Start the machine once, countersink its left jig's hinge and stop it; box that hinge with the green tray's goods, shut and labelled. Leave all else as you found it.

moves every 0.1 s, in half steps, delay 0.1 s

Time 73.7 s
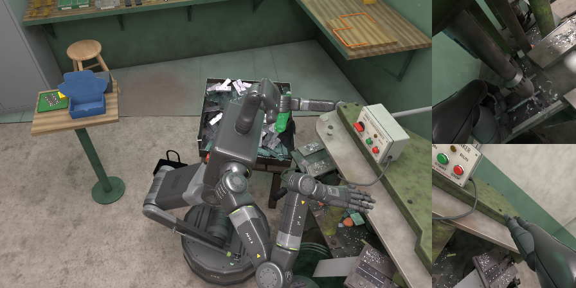C548 R600756411534594498594466495030t556604574i527643597m505653602r483642602l460622585e535765354 L659835547502600495458505590000t518464606i521447608m507456564r490459557l478460552e576793589

L506500503
L516500509
L527498515r499499499l500499500
L533498518
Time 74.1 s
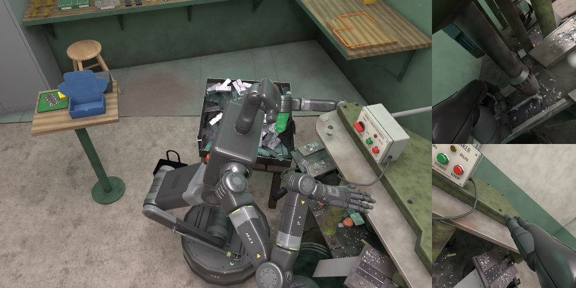C548 R600756411534594498594466495030t556604574i527643597m505653602r483642602l460622585e535765354 L662835548502600495458505591000t518464606i521447608m506455563r490458556l478459551e578792587

L536498519
L536498519
L536498519
L536498519
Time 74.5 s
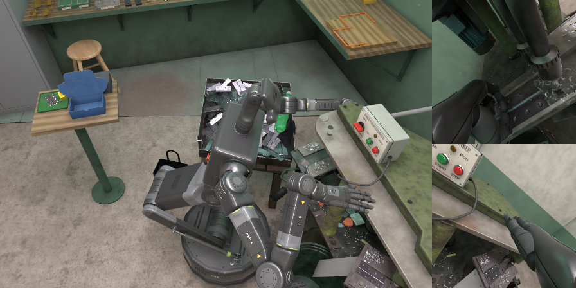C548 R600756411534594498594466495030t556604574i527643597m505653602r483642602l460622585e535764354 L669835552502600495458505591000t518464606i521447608m506455563r490457556l478458551e585790582

L536498519
L532498517
L527498512
L519498510
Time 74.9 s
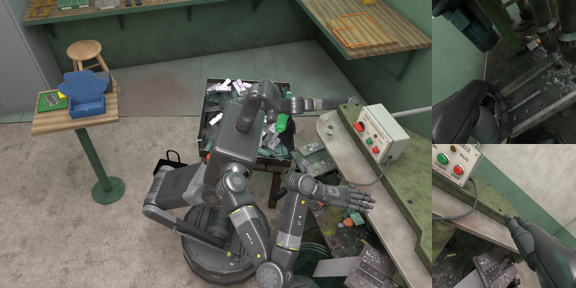C548 R600756411534594497594466495030t556604574i527643597m505653602r483642602l460622585e535764354 L676835555502600495458505591000t518464606i521447608m506455563r490457556l478458551e592786577

L513498507
L505498504
Lt502491496
hold
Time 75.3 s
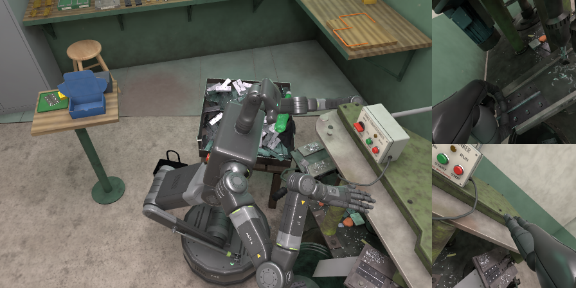C548 R600756411534594498594466495030t556604574i527643597m505653602r483642602l460622585e535764354 L678835556502600495458505591000t518464606i521447608m506455563r490457556l478458551e594784575

hold
L498496501t501496498i499505497
Lt500501500i500501500
L500496500i500499500
Lt500502500i501498500
Lt500503500i501497500
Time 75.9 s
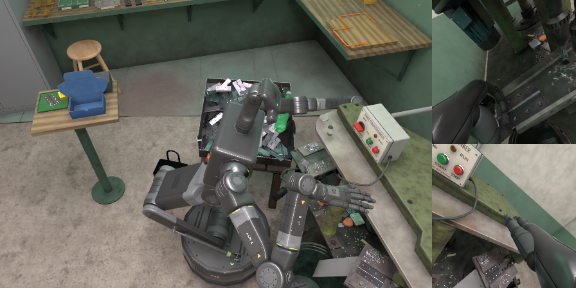C548 R600756411534594497594466495030t556604574i527643597m505653602r483642602l460622585e535764354 L678835556502600495458505591000t518465606i521446608m506455563r490457556l478458551e594784575

Lt500503500i500496500m500500501r500500501
Lt500503500i499493500m500501505r500501502l500500503
Lt500501500i498494500m500500506r500502506l501502505
Lm500500506r500501504l501502506
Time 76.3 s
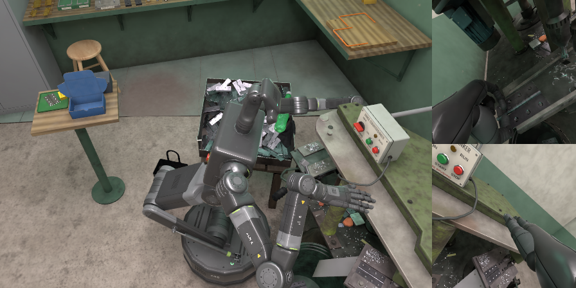C548 R600756411534594497594466495030t556604574i527643597m505653602r483642602l460622585e535764354 L678835556502600495458505591005t518468606i521440608m506456566r490458558l478458553e594784575

Lt499500500i498499500m500500506
Lm500501505r501502503
L497496499r501502503l500500502
Li499500500r500501503
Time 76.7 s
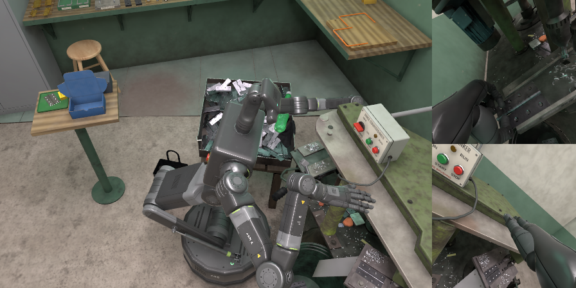C548 R600756411534594497594466495030t556604574i527643597m505653602r483642602l460622585e535764354 L678835556502600495458505591006t517468606i519438608m506457573r490460563l478460558e594784575

L498494501
L498488501r500499501l501501501
L497478499r500499501
L497476499r500499501
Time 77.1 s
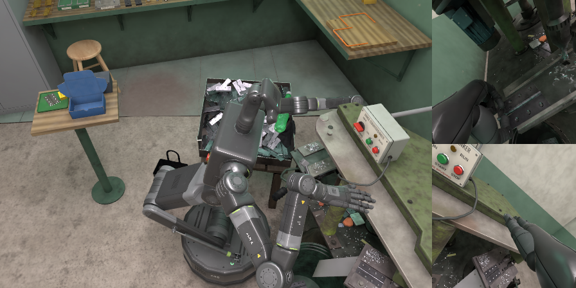C548 R600756411534594497594466495030t556604574i527643597m505653602r483642602l460622585e535764354 L678833556502600495458505591006t517468606i518438608m507457574r490460565l479461560e594784575

L497484499
hold
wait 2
L485472522496498497500
L470448549492494493500
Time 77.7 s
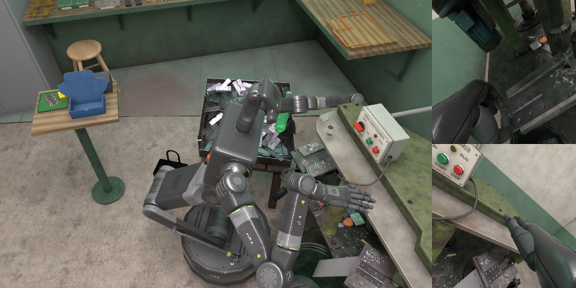C548 R600756411534594497594466495030t556604574i527643597m505653602r483642602l460622585e535764354 L678831556502600495458505591006t517468606i518438608m507457574r490460566l479461560e593783577

L451446573480482484500
L441462576467472477500
L436474579459466472500
L436474579458466469500
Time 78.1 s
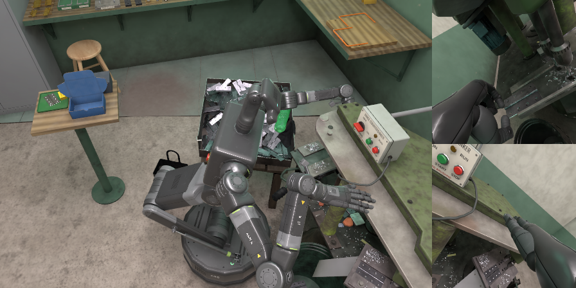C548 R600756411534594498594466495030t556604574i527643597m505653602r483642602l460622585e535764354 L670823569515597481448524582006t517468606i518438608m507457574r490460566l479461560e574789594

L436476579458466469500
L440478574460468469500
L459486550473478480500
L481494524e469512501
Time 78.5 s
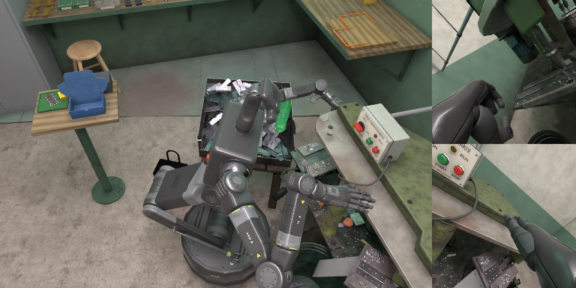C548 R600756411534594498594466495030t556604574i527643597m505653602r483642602l460622585e535765354 L659818583540584462441555559006t517468606i518438608m507457574r490460566l479461560e553796600

R499498498 L497496504497498499500e495496503
hold
hold
Lt500501501i500499502m500500501
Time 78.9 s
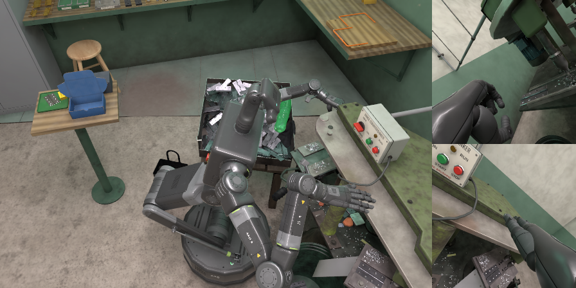C548 R600756411534594497594466495030t556604574i527643597m505653602r483642602l460622585e535764354 L659817584541582461440557557006t517468606i518438608m507457574r490460566l479461560e552796600

Lt501506509i499490511m499499510
Lt501521517i499476517m498486535
Lt500535515i502465512m497457547
Lt498532507i506470504m499443536
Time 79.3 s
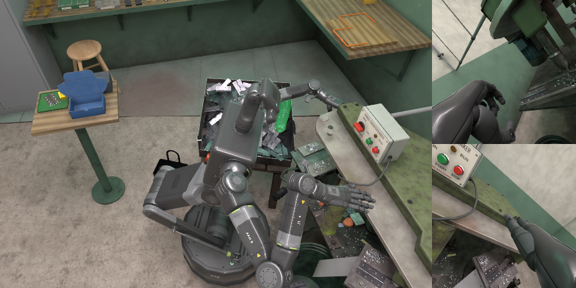C548 R600756411534594497594466495030t556604574i527643597m505653602r483642602l460622585e535764354 L659817584541582461440557557049t518490623i517411626m504441612r490460566l479461560e552796600

Lt498521500i506484499m502459514
Lt498510499i504494499m503476501
hold
Li501499500
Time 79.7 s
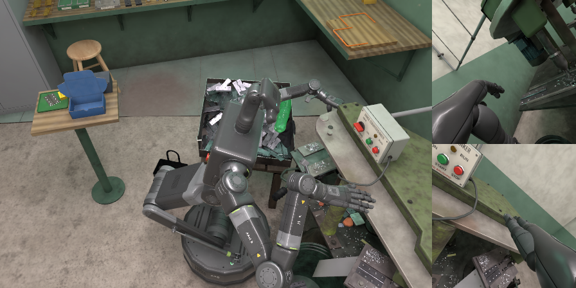C548 R600756411534594497594466495030t556604574i527643597m505653602r483642602l460622585e535764354 L659817584541582461440557557096t515512623i523394624m507394625r490460566l479461560e552796600

hold
hold
L509520484491498489500t500489501i500505501m500506500
L521542468482498480500t500484502i500510501m500511500
L530558456477498474500t500484501i500511500m500512500
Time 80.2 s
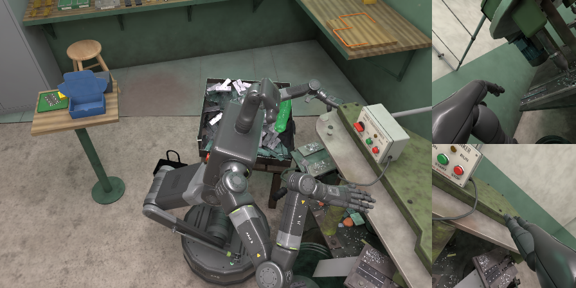C548 R600756411534594497594466495030t556604574i527643597m505653602r483642602l460622585e535764354 L660820582545579459442561554092t516505624i524399626m507397625r490460566l479461560e553801596

L533554457477498474500t499487500i500508499m500512500
L532558455477498474500t499489500i500508499m500512500
L530554459479498475500t500487500i500512500m500512500
L519534472486498483500t500495500i500512500m500512500
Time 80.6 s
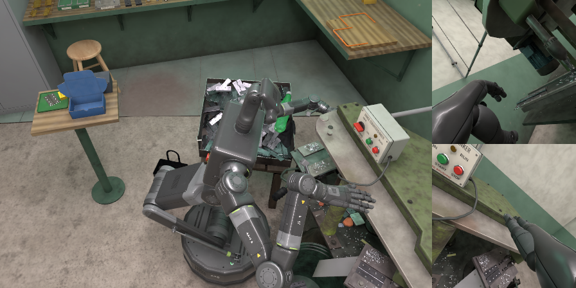C548 R600756411534594497594466495030t556604574i527643597m505653602r483642602l460622585e535764354 L667831574557563447453578542060t515488625i524412625m506414625r490460566l479461560e561810581

L508512486t500497500i500512500m500510500
L499498498t500498500i500505500m500505500
Li500504500m500503500
Lt500499500i500501500
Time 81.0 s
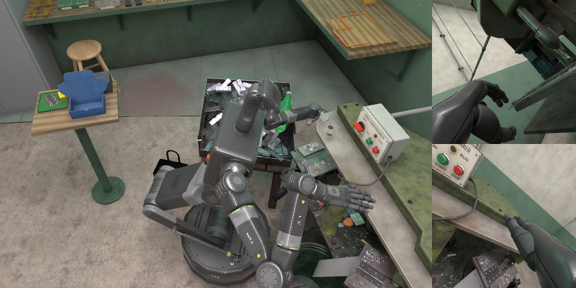C548 R600756411534594497594466495030t556604574i527643597m505653602r483642602l460622585e535764354 L669834571561557445457582538043t515482625i524424625m506425625r490460566l479461560e563811579

L505498493500502500500t500499500i500501500
L515502478499504498500t500496499i500502499m500503499l500500499
L523504467498506496500t500499500i500501500m500500499
L524506461497508495500m500499500
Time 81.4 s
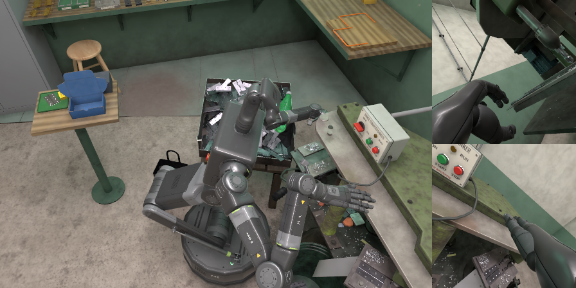C548 R600756411534594497594466495030t556604574i527643597m505653602r483642602l460622585e535764354 L670834568560557444459582539038t515480624i523427625m506427625r490460566l479461559e567811577

L521502468493510492500
L518498474489510488500
L512494484487508489500
hold
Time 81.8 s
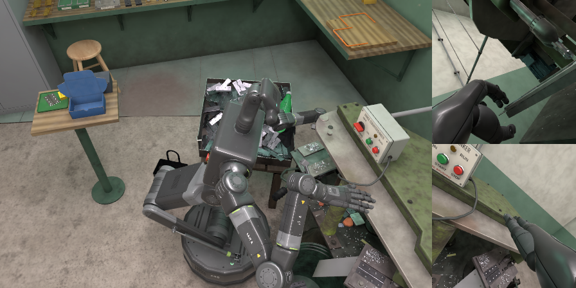C548 R600756411534594497594466495030t556604574i527643597m505653602r483642602l460622585e535764354 L675835562560550437466587536040t515481625i524426625m506426625r490460566l479461559e576806573

hold
hold
L498496501t500497500i500503500m500503500
Lt500494500i500505500m500505500
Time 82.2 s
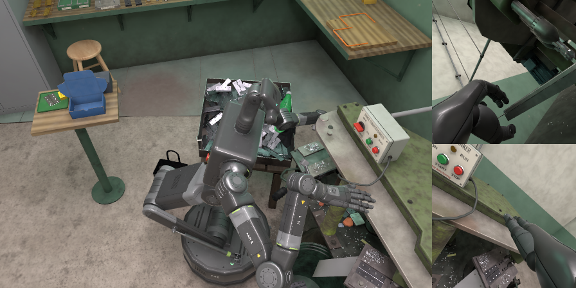C548 R600756411534594497594466495030t556604574i527643597m505653602r483642602l460622585e535764354 L675834562560548435468588535038t515480625i524427625m506426625r490460566l479461559e578806572

L500496500499500498500i500505500m500505500
Lt500495500i500505500m500505500
Lt500495500i500505500m500505500
L497496499t500495500i500505500m500505500
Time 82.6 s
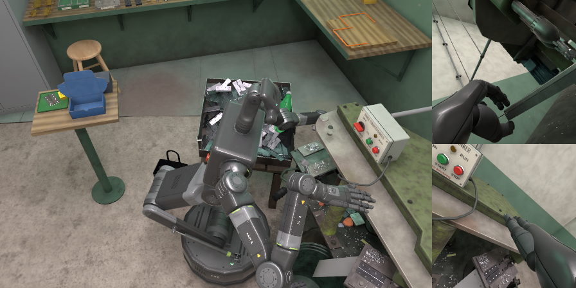C548 R600756411534594497594466495030t556604574i527643597m505653602r483642602l460622585e535764354 L675834562560547435468588534024t515473625i524434625m506433625r490460566l479461559e578805572

Lt500495500i500505500m500505500
Lt500495500i500505500m500505500
Lt500500499i500505500m500505500
Lt500501500i500501500m500505500
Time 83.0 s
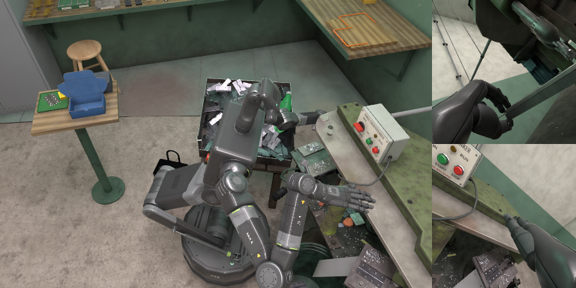C548 R600756411534594497594466495030t556604574i527643597m505653602r483642602l460622585e535764354 L675834562560547435468588534014t514469625i524439626m506440625r490460566l479461559e578805572

Lm500505500
Lm500505500
Lt501496499i500504499m500502499
Lt501492498i499505499m500502498r500500499l500500499
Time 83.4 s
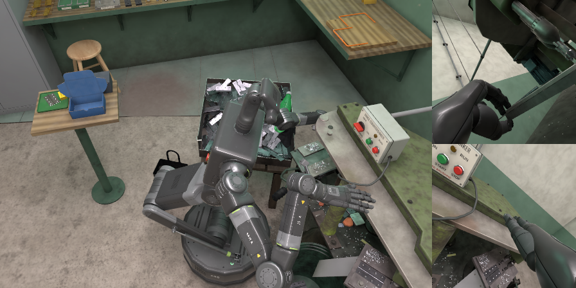C548 R600756411534594497594466495030t556604574i527643597m505653602r483642602l460622585e535764354 L675834562560547435468588534013t514470624i524439626m507444626r490460566l479461559e578805572

Lr500500498
Lr500500498l500499498
Lr500500498
hold
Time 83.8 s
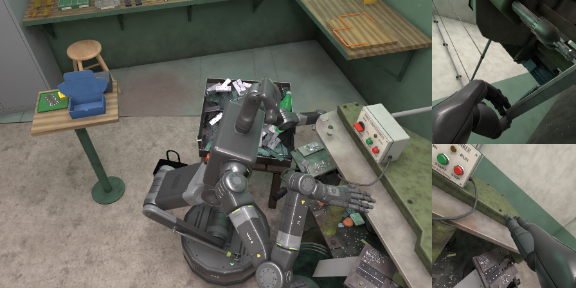C548 R600756411534594497594466495030t556604574i527643597m505653602r483642602l460622585e535764354 L675834562560547435468588534006t514464623i523440626m507445624r490460563l479460557e578805572

hold
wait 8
L499496498
L499494498
hold
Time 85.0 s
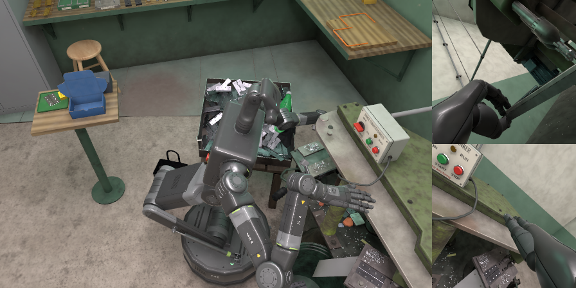C548 R600756411534594497594466495030t556604574i527643597m505653602r483642602l460622585e535764354 L675834562560547435468588534005t514463623i523441626m507445624r490460563l479460557e578805572

L497494499
Li500503499
Lt502497500i500504499m500502500
hold
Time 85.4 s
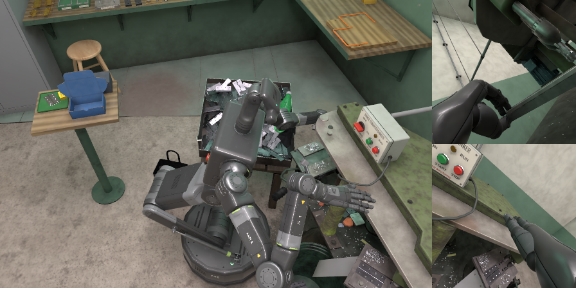C548 R600756411534594497594466495030t556604574i527643597m505653602r483642602l460622585e535764354 L675833562560547435468588534004t514463623i523443625m507445624r490460563l479460557e577806572

Lt502496499i500503499m499503499
L499496498t502494499i500503500m499504499l500500499
L500496500t502493498i500503499r500499499
L503494501t502492498i499504499m500504499
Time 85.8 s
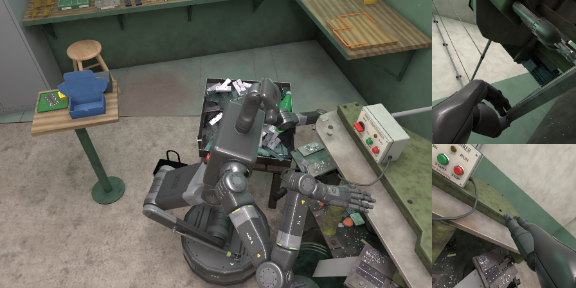C548 R600756411534594497594466495030t556604574i527643597m505653602r483642602l460622585e535764354 L675833562560547435468588534001t514462623i524446625m506447625r490459562l478460556e578806572

L504494503t502491497i499505498m500505498r500499498l501500499
L503496501t502490497m500506497l501500498
Lt502490496i499506498m500507497r500500498
Lt501489496r499500498l500499498
